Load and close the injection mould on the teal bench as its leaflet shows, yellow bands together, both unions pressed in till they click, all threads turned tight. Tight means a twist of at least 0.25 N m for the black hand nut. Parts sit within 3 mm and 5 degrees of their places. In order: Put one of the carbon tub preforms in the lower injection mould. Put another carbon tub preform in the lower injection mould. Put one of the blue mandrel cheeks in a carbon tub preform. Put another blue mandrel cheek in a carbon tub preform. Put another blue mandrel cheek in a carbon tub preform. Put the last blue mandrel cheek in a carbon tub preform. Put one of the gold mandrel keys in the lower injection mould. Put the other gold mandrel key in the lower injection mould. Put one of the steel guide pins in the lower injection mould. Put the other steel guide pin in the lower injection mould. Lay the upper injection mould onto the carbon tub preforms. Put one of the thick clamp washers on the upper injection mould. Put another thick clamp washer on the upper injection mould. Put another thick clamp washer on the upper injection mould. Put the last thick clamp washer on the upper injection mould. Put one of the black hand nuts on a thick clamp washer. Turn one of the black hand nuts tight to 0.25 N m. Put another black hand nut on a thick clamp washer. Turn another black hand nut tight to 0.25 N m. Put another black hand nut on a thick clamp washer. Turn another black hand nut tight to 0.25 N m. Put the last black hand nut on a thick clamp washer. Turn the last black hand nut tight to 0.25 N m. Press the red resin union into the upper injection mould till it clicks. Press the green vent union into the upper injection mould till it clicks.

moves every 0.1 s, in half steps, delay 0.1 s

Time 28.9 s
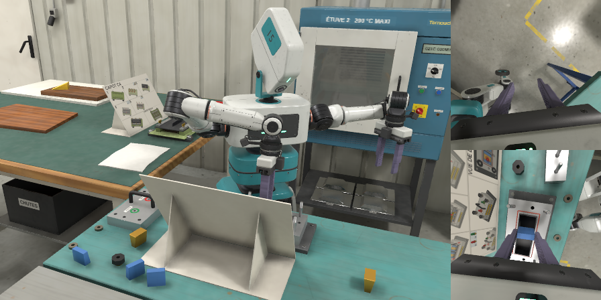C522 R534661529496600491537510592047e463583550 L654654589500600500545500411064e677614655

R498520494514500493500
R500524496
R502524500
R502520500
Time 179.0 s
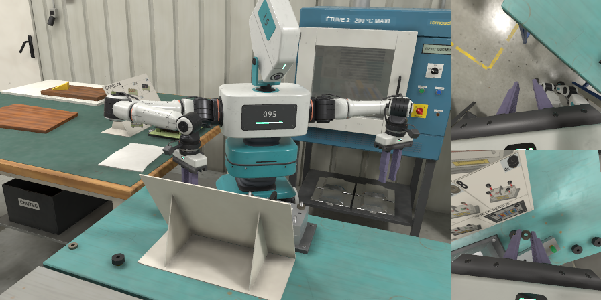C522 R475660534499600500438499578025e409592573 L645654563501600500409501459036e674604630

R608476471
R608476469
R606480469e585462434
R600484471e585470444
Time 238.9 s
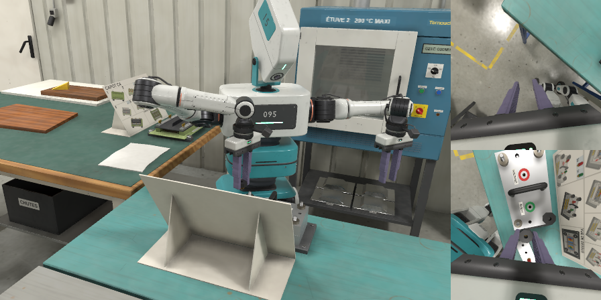C522 R516651544499600500435499424034e440573546 L645654563501600500409501459036e674604630

R530520509500492496500
R512510505
R502504502
hold
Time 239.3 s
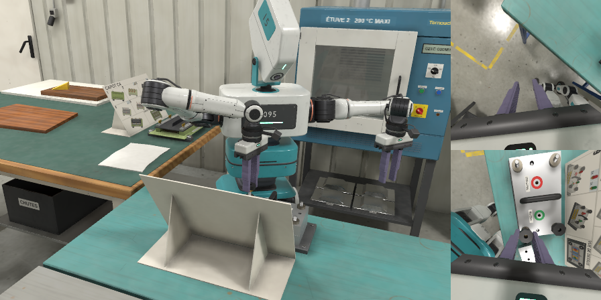C522 R522654545500600500439500420034e448573542 L645654563501600500409500459036e674604630

hold
R500504500502500502500
R500508500
R500516500
R500520500
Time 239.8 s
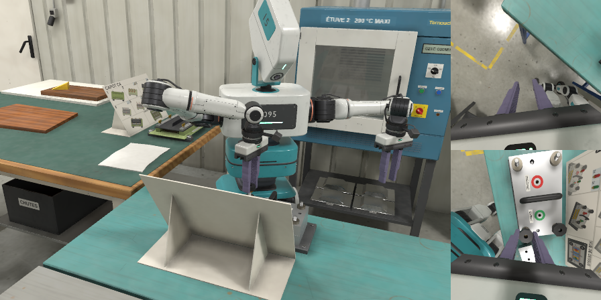C522 R522655545500600501439500420034e448574542 L645654563501600500409500459036e674604630

hold
R500504500
R500502500
hold
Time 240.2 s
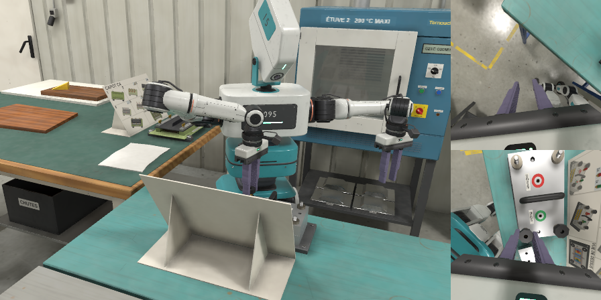C522 R522657545500600500439500420034e448575541 L645654563501600500409500459036e674604630

R500502500500506500500
R500502500500548500500
R500502500500592500500e504478508
R500502500500612500500
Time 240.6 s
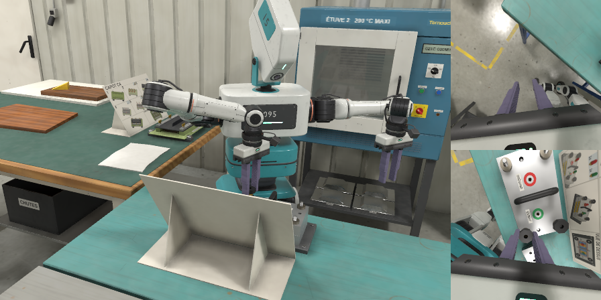C522 R522657545500600501422500437034e449575541 L645654563501600500409500459036e674604630

R500502500500614500500e505474512
R500502500500614500500
R500502500500616500500e507472514
R500502498500616500500
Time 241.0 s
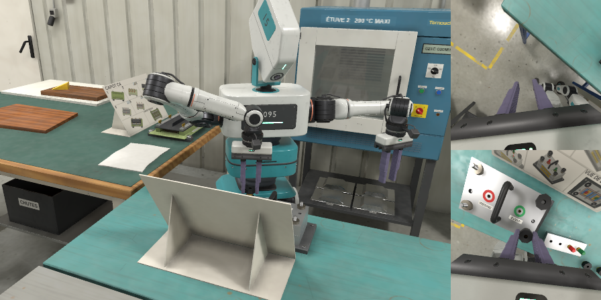C522 R522657545500600501402500518034e450569544 L645654563501600500409500459036e674604630

R500502498500614500500e509470514
R500502498500614500500
R500500498500614500500e511468519
R500500498500614500500
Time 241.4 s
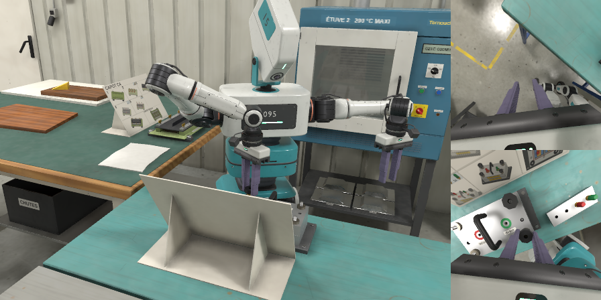C522 R522657545501600500450500587034e452562547 L645654563501600500409500459036e674604630

R500500498500616500500e517464523
R500500498500616500500
R500500498500614500500e523462525
R500500498500614500500
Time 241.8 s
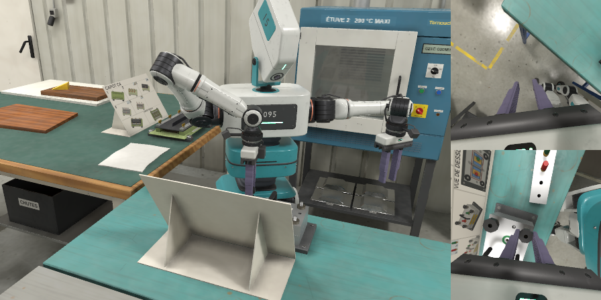C522 R522657545501600500534500594034e455555552 L645654563501600500409500459036e674604630

R500500498500614500500
R500500498500614500500e521472523
R500500498500614500500e511486511
R500500498500616500500e502498502
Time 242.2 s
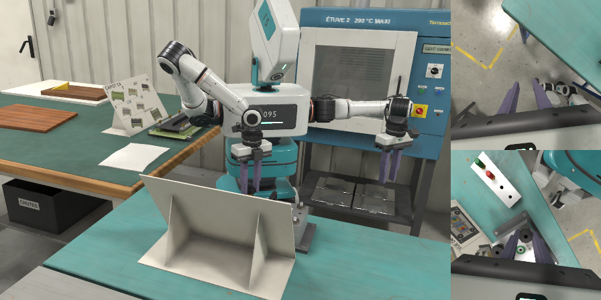C522 R522657545500600499594500535034e460548557 L645654563501600500409500459036e674604630

R500500498500616500500e504496502
R500500498500614500500e504496502
R500500498500614500500e500500500
R500500500500614500500
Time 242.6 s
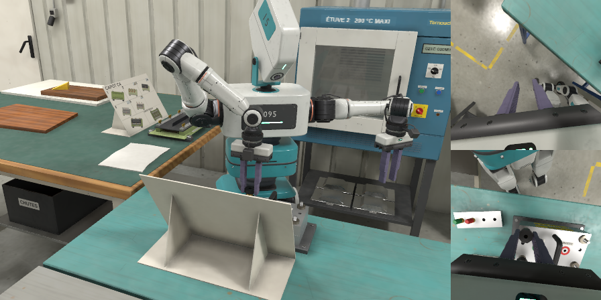C522 R522657545500600500587500451034e462547558 L645654563501600500409500459036e674604630

R500500500500606500500
R500500500500566500500
R500500498500524500500
hold
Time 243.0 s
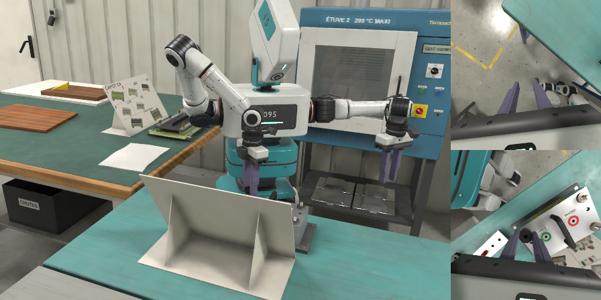C522 R522657545499600500543500410034e465543561 L645654563500600500409500459036e674604630

hold
R500500498500498500512
hold
hold
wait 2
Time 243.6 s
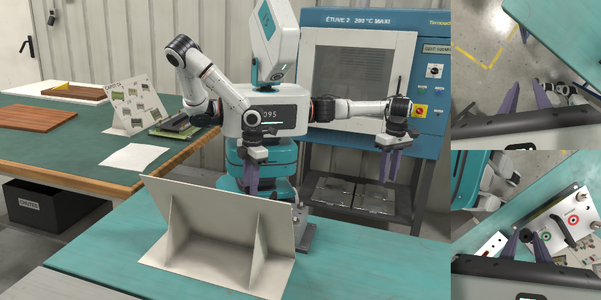C522 R522657545500600500543500410046e466543561 L645654563501600500409500459036e674604630

R500500502
R500500502500492500500
R500500502500452500500
R500500500500410500500
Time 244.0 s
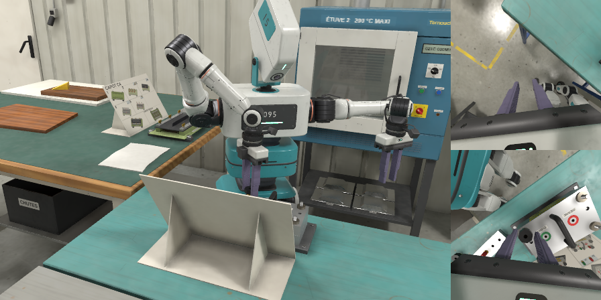C522 R522657545500600500545500411046e465543561 L645654563501600500409500459036e674604630

R500500498500390500500
R500500500500388500500
R500500500500388500500
R500500500500386500500
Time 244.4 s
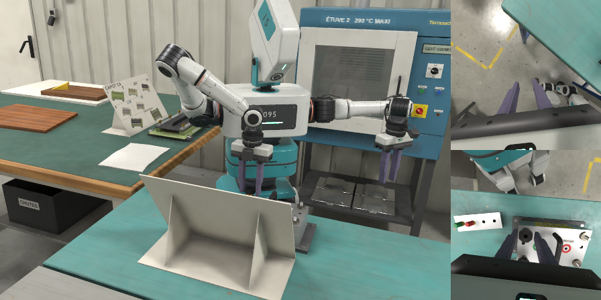C522 R522657545500600500594500466046e458551554 L645654563500600500409500459036e674604630

R500500500500386500500
R500500500500388500500e481532479
R500500500500388500500
R500500500500386500500
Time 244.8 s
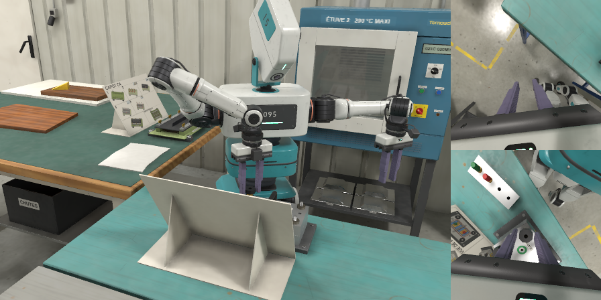C522 R522657545500600500587500549046e453559549 L645654563500600500409500459036e674604630

R500502500500386500500e487530483
R500502500500388500500
R500500500500388500500
R500500500500386500500e493528488
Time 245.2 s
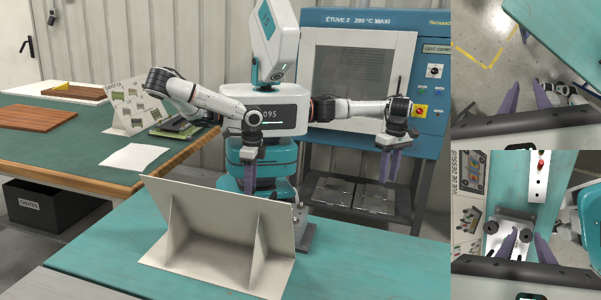C522 R522657545500600499520501598046e450566545 L645654563500600500409500459036e674604630

R500500500500386500500
R500500500500388500500e496520492
R500500500500388500500
R500500500500386502500
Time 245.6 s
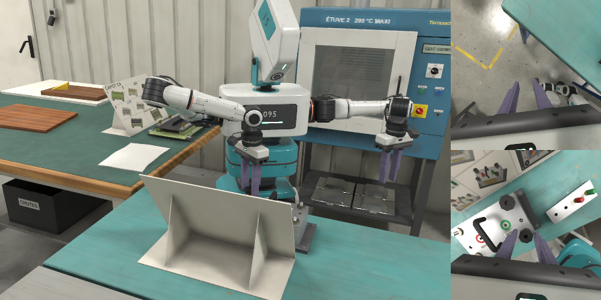C522 R522657545501600500439501580046e448571543 L645654563500600500409500459036e674604630

R500500500500386502500
R502500500500386500500e498520492
R500500500500388500500
R498500500500396500500
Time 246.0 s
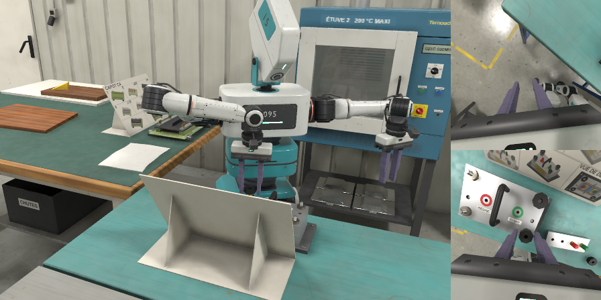C522 R522657545500600500400500506046e448577540 L645654563500600500409500459036e674604630

R500500500500434500500
R500502500500476500500
hold
hold
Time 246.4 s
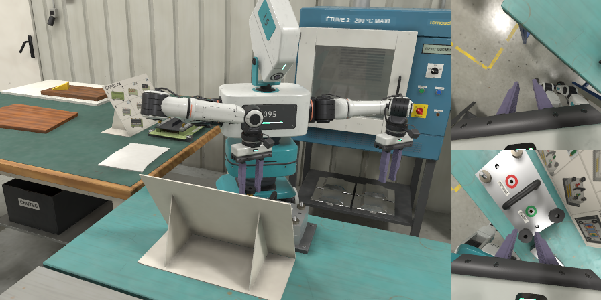C522 R522657545500600500410500457046e447580539 L645654563501600500409500459036e674604630

R500500500500500500476
hold
hold
hold
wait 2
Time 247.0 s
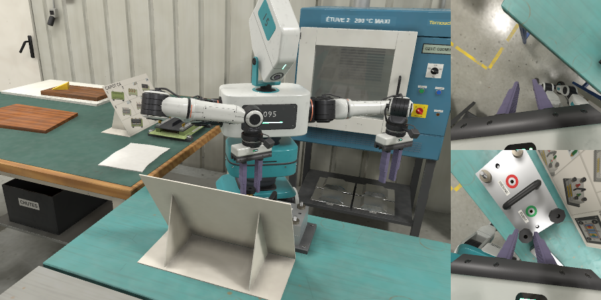C522 R522657545501600500410501456035e447580539 L645654563501600500409500459036e674604630

R500500500500508500500e502488504
R500500500500548500500
R500500500500590500500
R500500500500610500500
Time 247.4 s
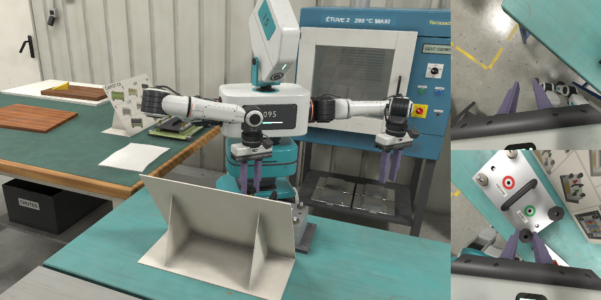C522 R522657545500600500404500471034e448578540 L645654563501600500409500459036e674604630

R500500500500612500500e506476508
R500500500500612500500
R500500500500614500500e506474510
R500500500500614500500
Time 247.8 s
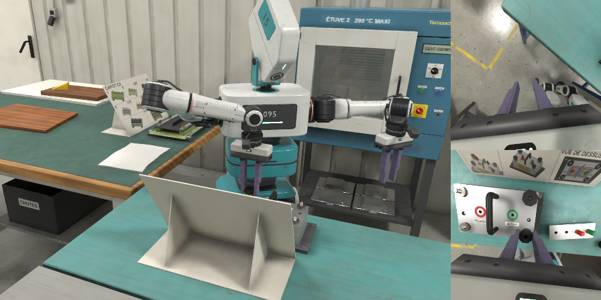C522 R522657545500600500414500551034e448574541 L645654563501600500409500459036e674604630

R500500500500614500500
R500500500502612500500e507472512
R502500500502612500500
R502500500500614500500
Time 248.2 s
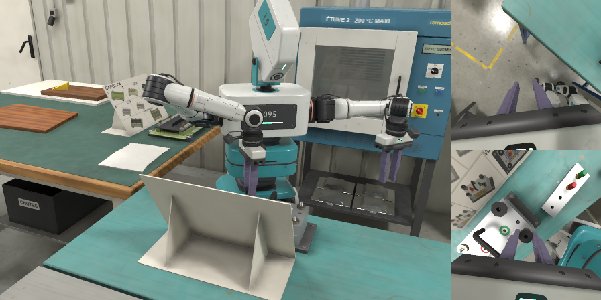C522 R522657545500600500482500598034e450569544 L645654563501600500409500459036e674604630

R502500498500614500500e509472512
R502500498500612498500
R500500498500612498500e511470519
R500500498500614500500
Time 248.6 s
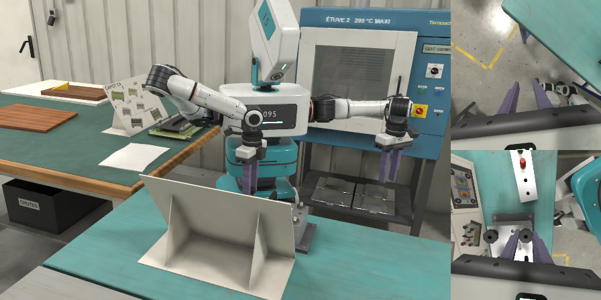C522 R522658545500600500562500578034e452563547 L645654563501600500409500459036e674604630

R500500498500614500500
R500500498500612498500e517466523
R500500498500612500500
R500500498500614500500
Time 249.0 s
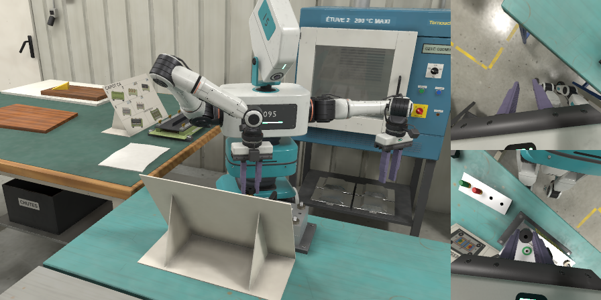C522 R522658545500600500600500504034e456555551 L645654563501600500409500459036e674604630

R500500498500614500500
R500500498500612500500
R500500498500604500500e530464534
R500500498500566500500
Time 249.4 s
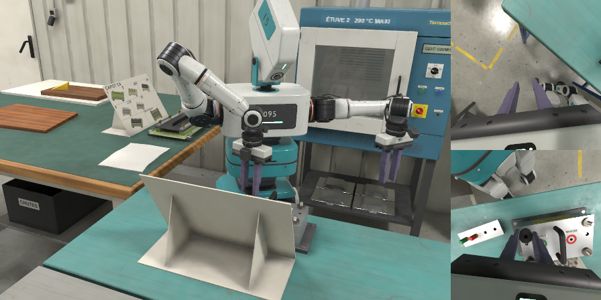C522 R522658545500600500569500427034e461548557 L645654563501600500409500459036e674604630

hold
hold
hold
R500500498500500500512
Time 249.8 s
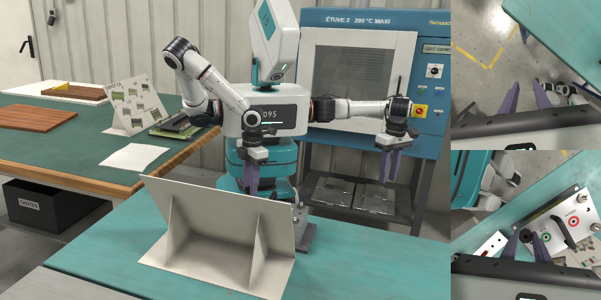C522 R522658545500600500545500411034e464545560 L645654563501600500409500459036e674604630

hold
hold
hold
hold
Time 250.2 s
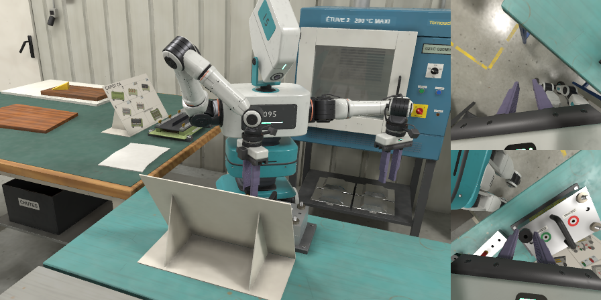C522 R522658545500600500544500410047e464545560 L645654563501600500409500459036e674604630

R498500502
R498500502500490500500
R500500500500452500500
R500500500500410500500
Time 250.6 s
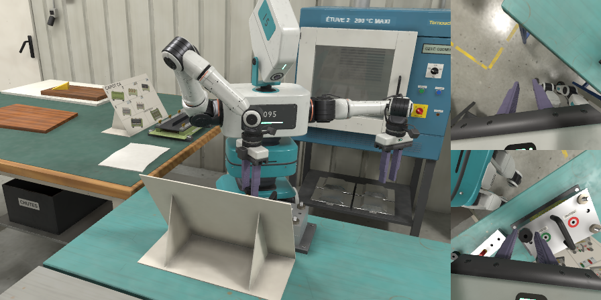C522 R522658545500600500551500414046e464545559 L645654563500600500409500459036e674604630

R500500500500390500500
R500500500500386500500
R500500500500386500500
R500500500500388498500e477532479
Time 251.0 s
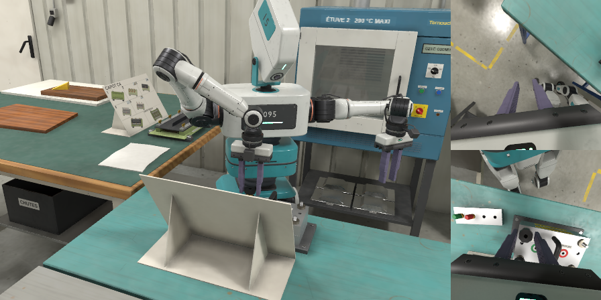C522 R522657545500600500598500478046e457552553 L645654563500600500409500459036e674604630

R500502500500388498500
R500500500498388500500
R500500500498386500500
R500500500500386500500e487530483
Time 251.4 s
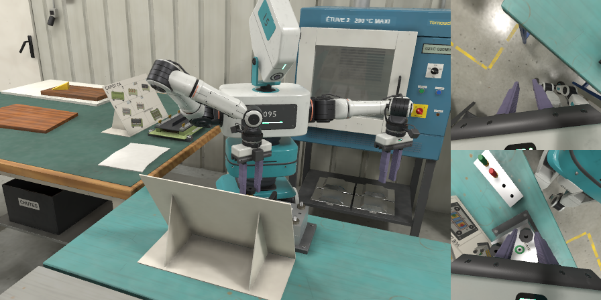C522 R522657545500600500580500559046e453560548 L645654563500600500409500459036e674604630

R500500500500388500500
R500500500500388500500
R500500500500386500500e493526488
R500500500500386500500
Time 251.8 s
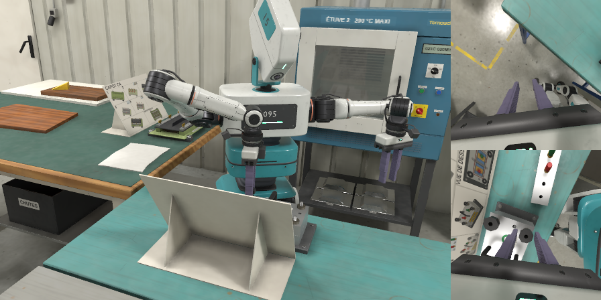C522 R522658545500600500508500600046e450567545 L645654563500600500409500459036e674604630

R500500500500388500500
R500502500500388500500e494524490
R500500500500386500500
R500500500500386500500
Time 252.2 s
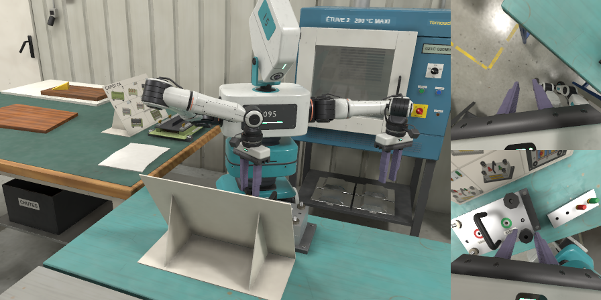C522 R522658545501600500430500571046e448572542 L645654563500600500409500459036e674604630

R500500500500388500500e498520492
R500500500500388500500
R500500500498386500500
R500502500498394500500e500518494
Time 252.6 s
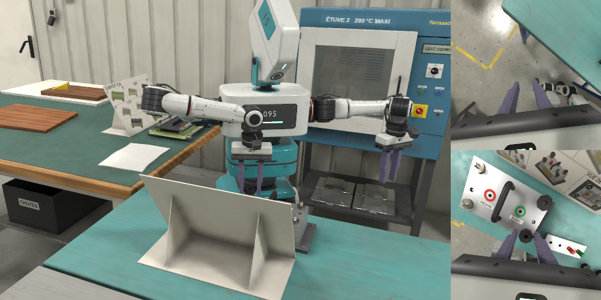C522 R522657545501600500400501494046e448577540 L645654563500600500409500459036e674604630

R500500500500434500500
hold
R500500500
hold
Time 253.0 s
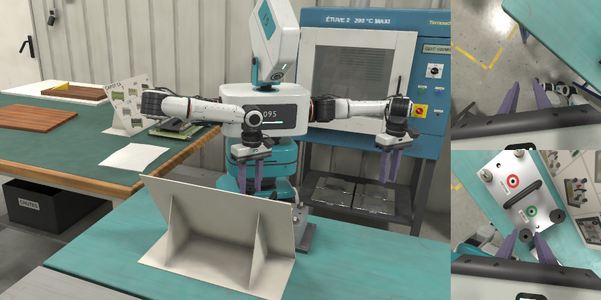C522 R522658545501600500411501455046e447580539 L645654563501600500409500459036e674604630

R500500500500500500476
hold
hold
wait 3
R500500500500508500500
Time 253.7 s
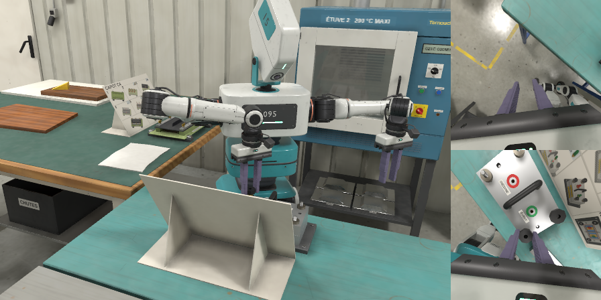C522 R522658545501600500411501455035e447580539 L645654563500600500409500459036e674604630

R500500500500548502500
R500500500500590500500
R500500500500608500500e504476508
R500500500500612500500
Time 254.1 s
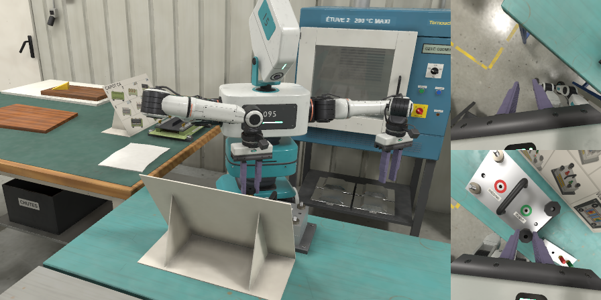C522 R522658545501600500401501489034e447579540 L645654563501600500409500459036e674604630

R500500500500614500500
R500500500502614500500e507476510
R500500500502614500500
R500500500500614500500
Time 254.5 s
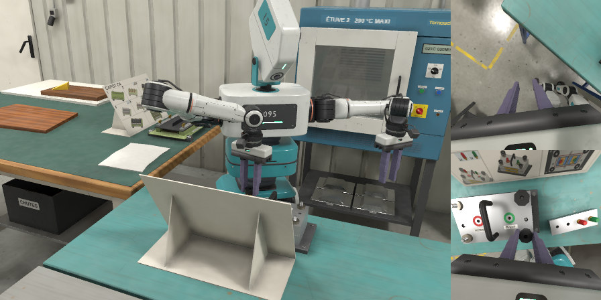C522 R522658545501600500426501567034e448573542 L645654563501600500409500459036e674604630

R500500500500614500500e507474510
R500500500502614500500
R500500500502612500500e509472512
R500500498502612500500
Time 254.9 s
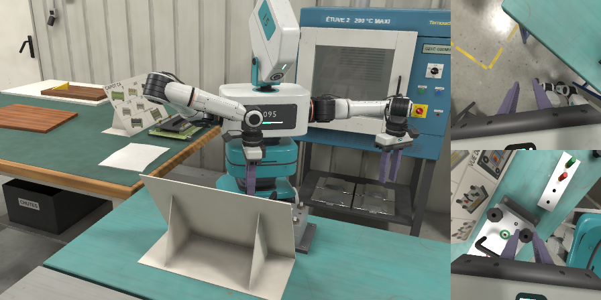C522 R522658545500600500503500600034e450568544 L645654563501600500409500459036e674604630

R500500498500614500500
R500500498500614500500e511470517
R500500498500614498500
R500500498500614498500e515466521
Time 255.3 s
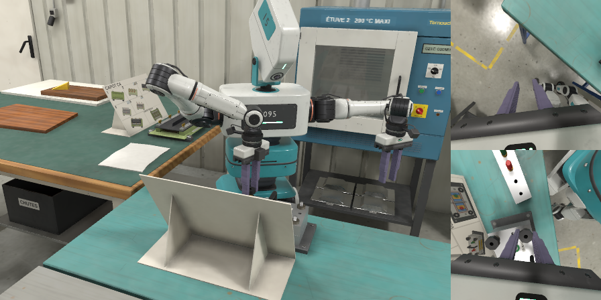C522 R522658545500600500577500564034e453561547 L645654563501600500409500459036e674604630

R500500498500614500500
R500500498500612498500
R500500498500612498500e521466527
R500500498500614500500
